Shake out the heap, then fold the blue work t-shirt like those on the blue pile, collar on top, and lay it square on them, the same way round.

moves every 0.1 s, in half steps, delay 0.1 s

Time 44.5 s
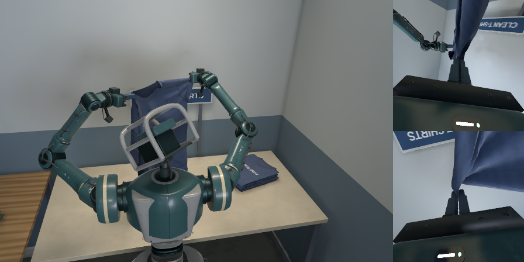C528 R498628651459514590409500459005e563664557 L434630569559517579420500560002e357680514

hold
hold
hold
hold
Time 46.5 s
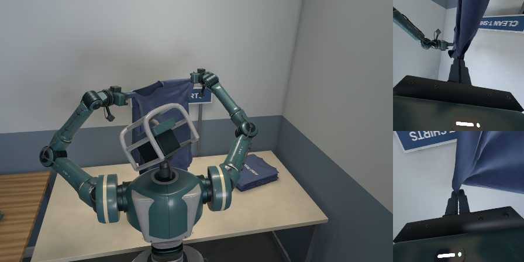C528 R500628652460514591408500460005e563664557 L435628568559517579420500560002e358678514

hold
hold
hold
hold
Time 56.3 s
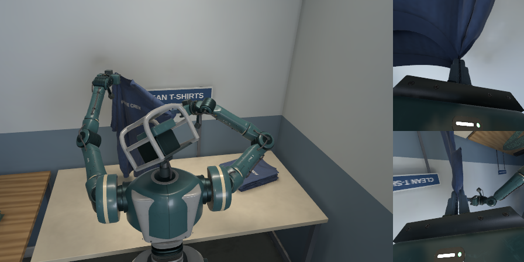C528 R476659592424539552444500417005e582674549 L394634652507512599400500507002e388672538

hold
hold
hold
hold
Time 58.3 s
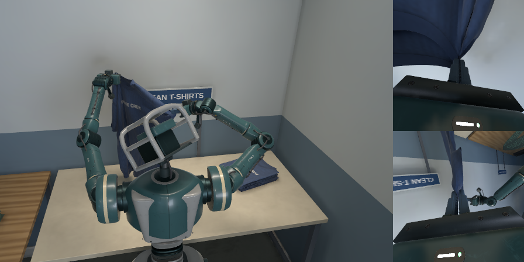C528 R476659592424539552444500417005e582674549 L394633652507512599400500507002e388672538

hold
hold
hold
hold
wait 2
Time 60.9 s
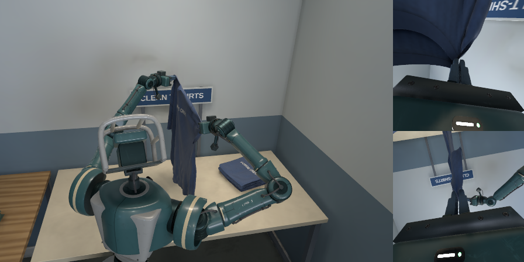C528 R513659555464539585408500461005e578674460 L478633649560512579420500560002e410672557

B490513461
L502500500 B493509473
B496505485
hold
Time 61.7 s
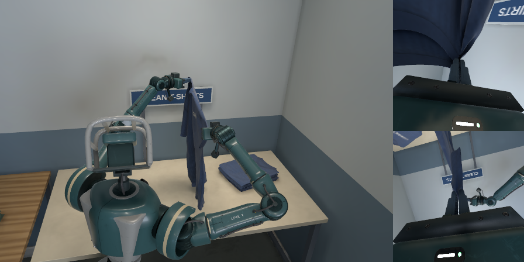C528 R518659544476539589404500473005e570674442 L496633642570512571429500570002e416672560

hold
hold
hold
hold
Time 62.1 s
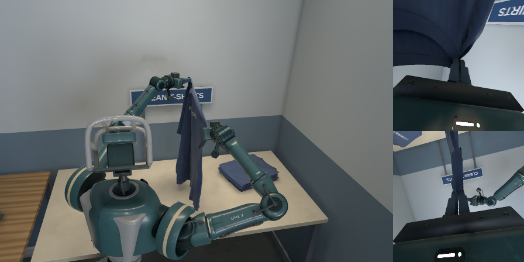C528 R518659544476539589404500473005e570674442 L496633642570512571429500570002e416672559

hold
hold
hold
hold
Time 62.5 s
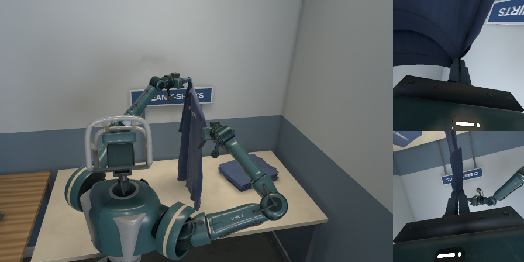C528 R518659544476539589404500473005e570674442 L496633642570512571429500570002e416672559

hold
hold
hold
hold
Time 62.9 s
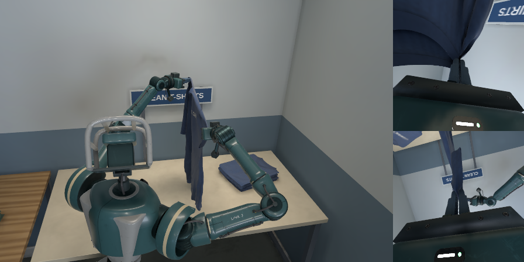C528 R518659544476539589404500473005e570674442 L496633642570512571429500570002e416672560

hold
hold
hold
hold
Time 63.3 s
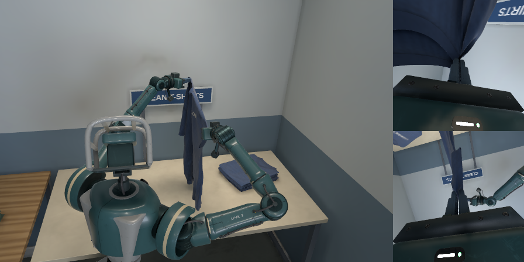C528 R518659544476539589404500473005e570674442 L496633642570512571429500570002e416672559

hold
hold
hold
hold
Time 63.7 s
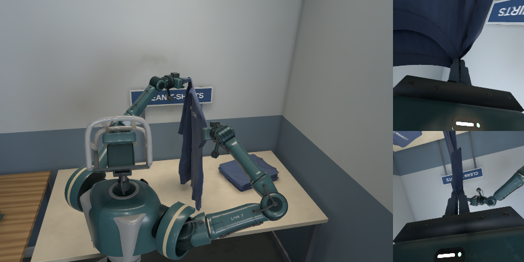C528 R518659544476539589404500473005e570674442 L496633642570512571429500570002e416672559

hold
hold
hold
hold
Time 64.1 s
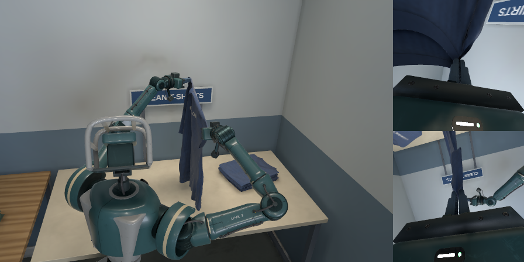C528 R518659544476539589404500473005e570674442 L496633642570512571429500570002e416672559

hold
hold
hold
hold
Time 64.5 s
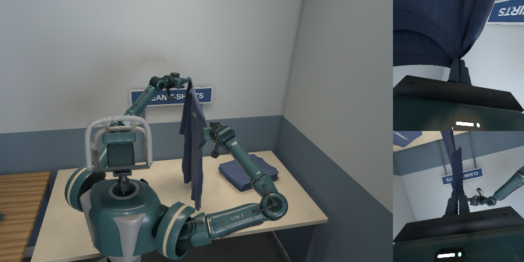C528 R518659544476539589404500473005e570674442 L496633642570512571429500570002e416672559

hold
hold
hold
hold
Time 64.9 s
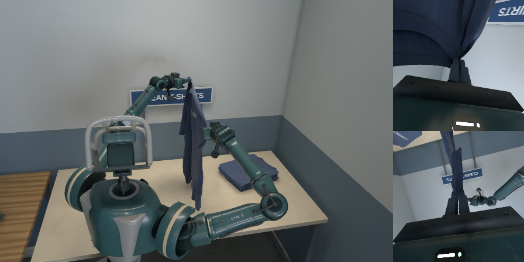C528 R518659544476539589404500473005e570674442 L496633642570512571429500570002e416672559

hold
hold
hold
hold
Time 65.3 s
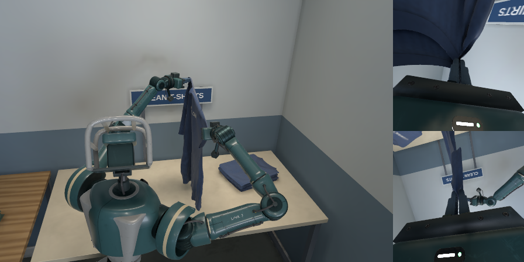C528 R518659544476539589404500473005e570674442 L496633642570512571429500570002e416672559

hold
hold
hold
hold
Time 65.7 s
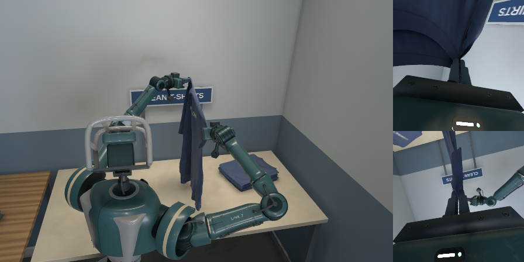C528 R518659544476539589404500473005e570674442 L496633642570512571429500570002e416672559

hold
hold
hold
hold
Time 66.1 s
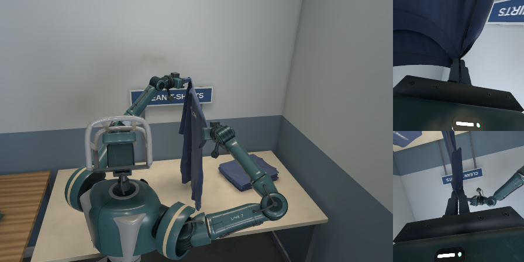C528 R518659544476539589404500473005e570674442 L496633642570512571429500570002e416672559

hold
hold
hold
hold
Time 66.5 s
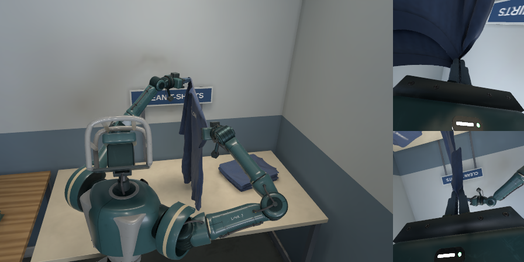C528 R518659544476539589404500473005e570674442 L496633642570512571429500570002e416672559

hold
hold
hold
hold
hold
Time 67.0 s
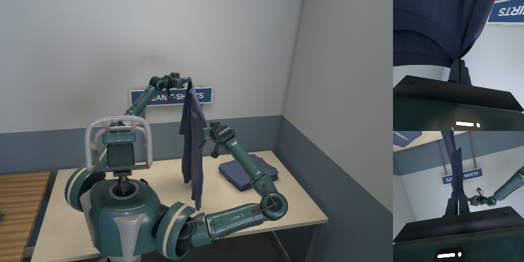C528 R518659544476539589404500473005e570674442 L496633642570512571429500570002e416672559

hold
hold
hold
hold
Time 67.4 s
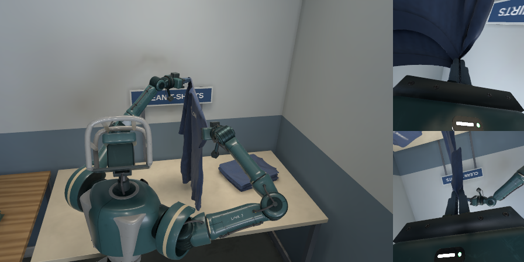C528 R518659544476539589404500473005e570674442 L496633642570512571429500570002e416672559

hold
hold
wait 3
R508508501 L506510498
R514518499 L514520499
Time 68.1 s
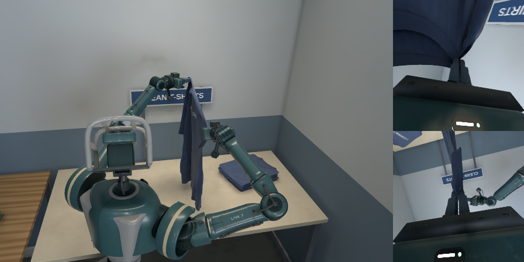C528 R518659544476539589404500473005e570674442 L496633642570512571429500570002e416672559

R522532500498500500500 L520534500
R524542500498502500500 L522542498
R522548500498502500500 L518552499500502500500
R516552499496502500500 L512556499
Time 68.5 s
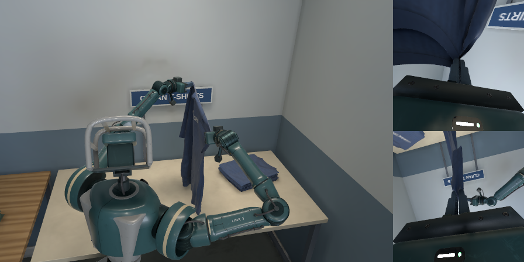C528 R522665544476539589403500474005e571678439 L500640642570512571429500570002e416677561

R502554496 L500556496
R490552495496500498500 L488554495500500502500
R475550492494498498500 L472550494498500502500
R463548491 L460550493498500502500
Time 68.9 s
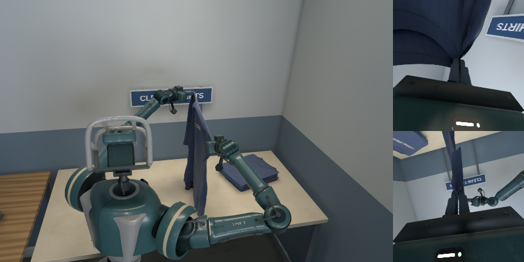C528 R523676543477541588403500474005e573683436 L500653641570513570429500571002e411686564

R453546490494500500500 L451548490498498502500
R449546488494500500500e497494516 L445548490498498504500e433532505
R449546488494498498500 L445546490496500504500
R451544488496498498500 L446548492
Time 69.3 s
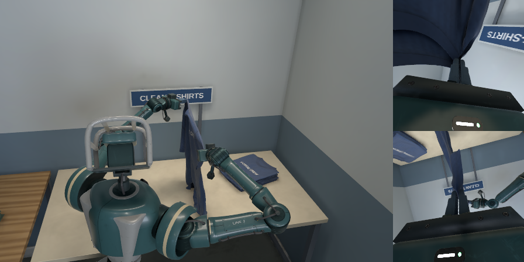C528 R513687541476545586404500474005e573683438 L490663639569515571428500570002e398695566

R453546488494498500500 L450548492496500502500
R457544489492498497500 L454548492496500504500
R459544489492498497500 L455546490496500506500
R459546491494500498500 L455548490
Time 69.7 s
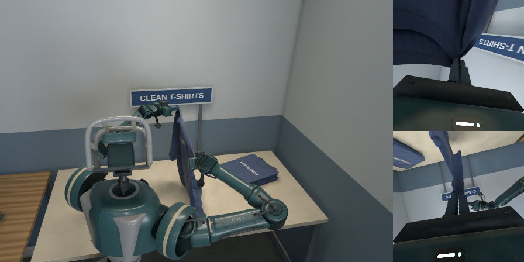C528 R503696539476549584404500472005e572684444 L479674637569519570428500570002e385702565

R457544491494500498500 L454548492496498504500
R457544489492498497500 L454548492496498504500
R457544489492498499500 L452546492496500504500
R457544489492498499500 L453546490496500504500
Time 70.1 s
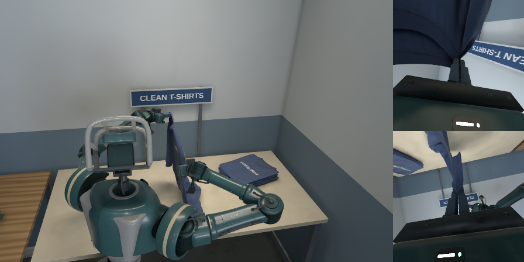C528 R494706537476553581404501471005e570685452 L469685635567523570428500569002e374706562

R455542488492498497500 L453546490496500504500
R455542488494498498500 L454546492496500504500e448502476
R455542488494498498500 L452546492496500504500
R455542488492498497500e472504554 L453546490496500504500
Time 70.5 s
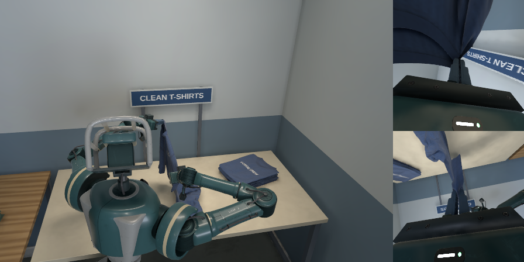C528 R484715534475557578405500470005e567687462 L459695633566527570428500569002e363709557

R455542488492500497500e474506554 L453546490496500506500
R457540489494500498500e472514552 L452544492
R459536489494498500500e470514546 L456540493496500504500
R465532491494498500500 L462534493
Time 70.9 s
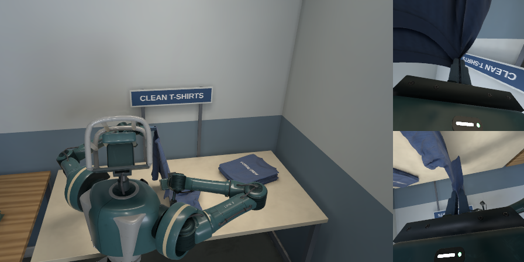C528 R474724532476561575405500469005e561689474 L448705631565531569427500569002e353708551

R474522494496500498500 L472524494498500502500
R482516495496500498500 L482518497498500502500
R490508495 L490508497
hold
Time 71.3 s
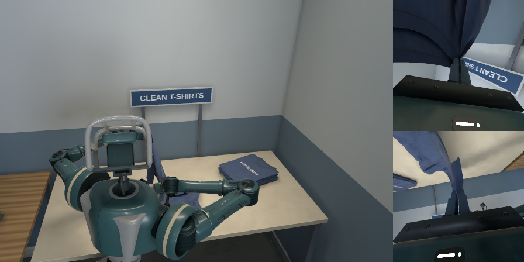C528 R468730531476564573405500468005e556691481 L441711630565534568427500569002e347707547

hold
hold
hold
hold
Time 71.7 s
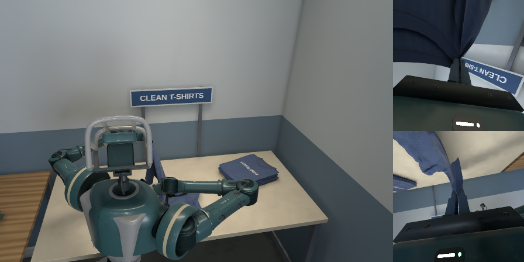C528 R468730530476564573405500468005e556691482 L441711630565534568427500569002e347707547

hold
hold
hold
hold
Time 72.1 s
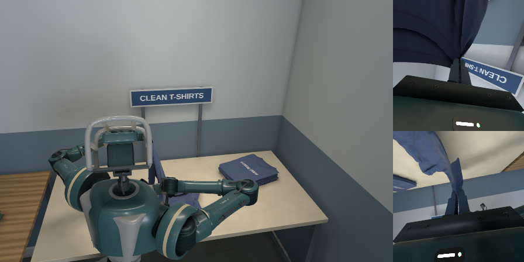C528 R468730530476564573405500468005e556691482 L441711630565534568427500569002e347707547

hold
hold
hold
hold
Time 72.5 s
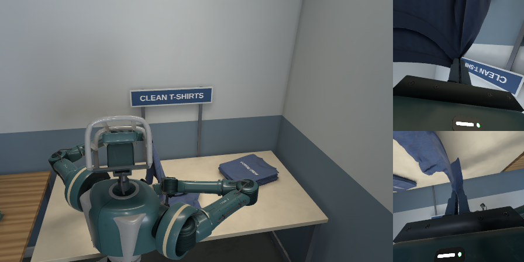C528 R468730530476564573405500468005e556691482 L441711630565534568427500569002e347707547

hold
hold
R500500500
hold
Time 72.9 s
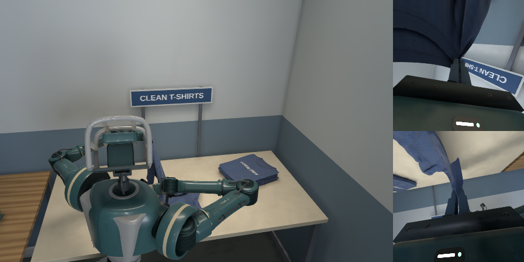C528 R468730530476564573405500468005e556691482 L441711630565534568427500569002e347707547

hold
hold
hold
hold
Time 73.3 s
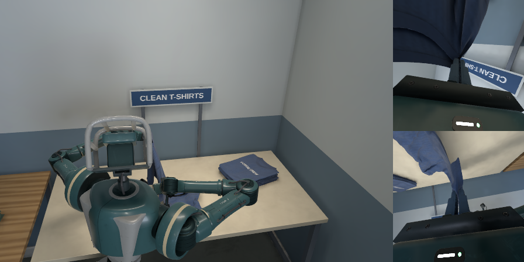C528 R468730530476564573405500468005e556691482 L441711630565534568427500569002e347707547

hold
hold
hold
hold
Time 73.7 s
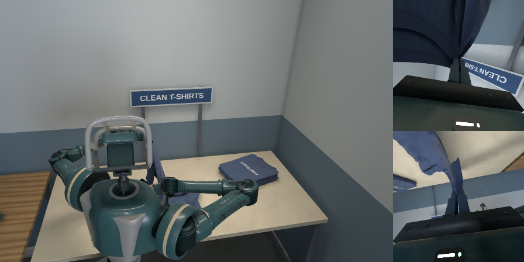C528 R468730530476564573405500468005e556691482 L441711630565534568427500569002e347707547

hold
hold
hold
hold
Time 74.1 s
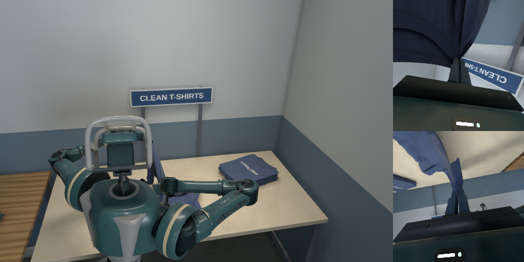C528 R468730530476564573405500468005e556691482 L441711630565534568427500569002e347707547

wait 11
R502500500 L502500502
R504500500 L504500502 B499501500
R506500500 L506500500 B499502501
R508500499 L508500501 B498503501
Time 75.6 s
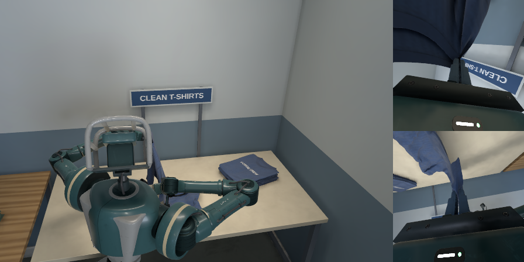C528 R468730531476564573405500468005e556691481 L441711630565534568427500569002e347708547

R510500499 L512500501 B497504501
R512500499 L514500501 B496505500
R514500501 L514498501 B496505501
R516500501 L516500503 B496506501
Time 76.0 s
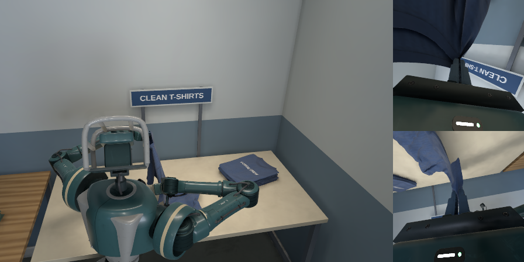C528 R468730530475564573405500468005e556692479 L441711630565534568427500569002e347708548

R518500501 L520500504 B495507501
R520500502 L522500504 B495508501
R522500502500502500500 L522498502 B494508502
R524500502 L524500502 B493509502
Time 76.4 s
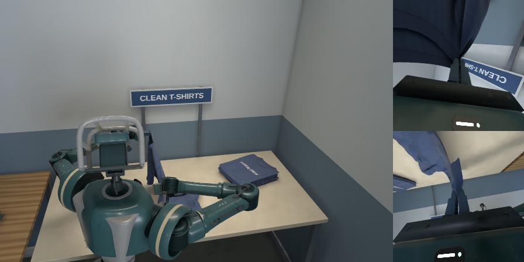C528 R468730531475564573405500467005e555692475 L441711630564534569427500568002e346710550

R526500500 L528500502 B493510501
R526500500 L528498502 B493510501
R528500502 L530500504500502500500 B492510502
R532500502 L532500504 B492511502
